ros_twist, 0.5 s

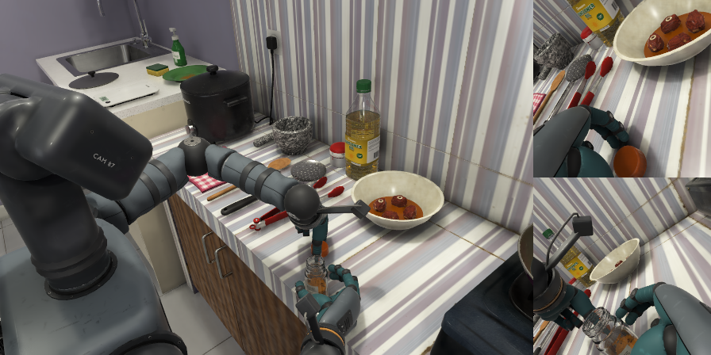R 398 -11 57, 22 94 -26, 97 -23 0, 54, tips 15 12 124, 24 82 125, 6 82 125, -10 40 66, -21 39 59. L 489 92 17, 0 0 -100, -72 -70 0, 52, tips 15 -13 125, 24 -80 125, 6 -80 125, -10 -40 66, -22 -39 60. Camera 69 -412 612, 44 73 -53, 81 -57 -10

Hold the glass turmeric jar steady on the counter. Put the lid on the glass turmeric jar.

right_twist: {linear: {x: 0.000, y: 0.000, z: 0.000}, angular: {x: 0.00, y: 0.00, z: 0.00}}
right_gripper: {position: 0.042}
right_thumb: {thumb_x: 0.000, thumb_y: 0.014, thumb_z: 0.000}
right_index: {index_x: 0.000, index_y: -0.018, index_z: 0.001}
right_middle: {middle_x: 0.000, middle_y: -0.013, middle_z: 0.000}
right_ring: {ring_x: 0.000, ring_y: 0.000, ring_z: 0.000}
right_little: {little_x: 0.000, little_y: 0.000, little_z: 0.000}
left_twist: {linear: {x: -0.001, y: 0.000, z: -0.001}, angular: {x: 0.01, y: 0.00, z: -0.05}}
left_gripper: {position: 0.037}
left_thumb: {thumb_x: 0.000, thumb_y: -0.018, thumb_z: 0.000}
left_index: {index_x: 0.000, index_y: 0.016, index_z: 0.000}
left_middle: {middle_x: 0.000, middle_y: 0.017, middle_z: 0.000}
left_ring: {ring_x: 0.000, ring_y: 0.000, ring_z: 0.000}
left_little: {little_x: 0.000, little_y: 0.000, little_z: 0.000}
